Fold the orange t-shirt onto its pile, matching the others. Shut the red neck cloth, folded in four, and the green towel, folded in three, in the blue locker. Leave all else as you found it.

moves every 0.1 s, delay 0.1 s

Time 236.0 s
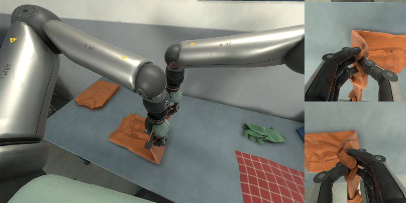C546 R530612341503600498591497459003t500486644i523495643m500507647r477501645e581516294 L511613300504600498409504541004t500515644i523502644m500494647r477503644e441517321 E512545

R520499490500501500500 L518499490 B503516507
R521499490500501500500 L518499490500501500500 B504516507
R520499490500502500500 L518499491500501500500 B504516507
R521500490 L519499491500501500500e520498498 B504516506
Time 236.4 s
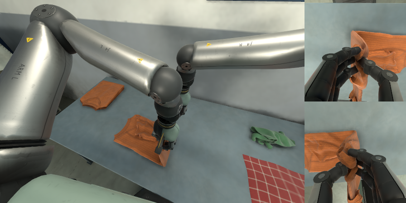C546 R539612337502600499590497457003t500486644i523495643m500507647r477501645e590515291 L519612297503600498410504543004t500515644i523502644m500494647r477503644e451517322 E512545

R521500490500502499500 L519499491500502500500e520497497 B504516506
R521499489 L519499490 B504517507
R520498489500501500500 L518499490500501499500 B504517507
R519499490500501500500 L517500490500501499500 B504516507
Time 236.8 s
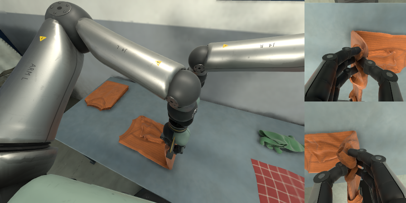C546 R549612333503600499589497455003t500486644i523495643m500507647r477501645e600515287 L528612293504600498411504545004t500515644i523502644m500494647r477503644e461516320 E512545

R519499490500502500500 L517500490500502500500 B504516507
R520499489 L518499490 B504516507
R520499489500501500500 L518499490500501500500 B504516506
R519499489500501500500e514498489 L517499490500501500500 B504516506
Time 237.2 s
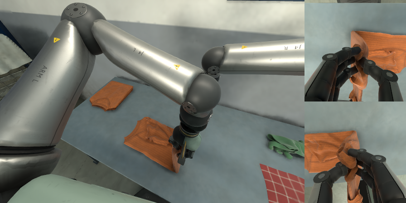C546 R557612329503600499589497454003t500486644i523495643m500507647r477501645e607515282 L535612289503600498412504547004t500515644i523502644m500494647r477503644e469516318 E512545

R518499490500502500500 L516499490500501500500 B504516507
R517499490 L515499490500501499500 B503515507
R517500490499501500500 L515499491500501499500 B503515506
R516499491500501500500 L514499491500501500500 B503514505
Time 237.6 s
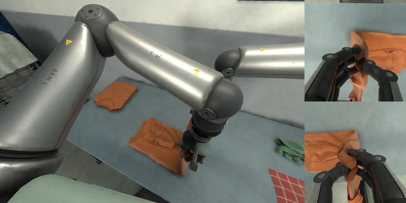C546 R565612325502600498588497452003t500486644i523495643m500507647r477501645e613515277 L543612286504600498412504548004t500515644i523502644m500494647r477503644e476516316 E512545

R515499491500502500500 L514500491500501500500 B504513505
R515499491 L513500492500501500500e513498493 B503513506
R514499491 L512499492500501500500 B503512506
R512499491500501499500 L510499492 B503511505
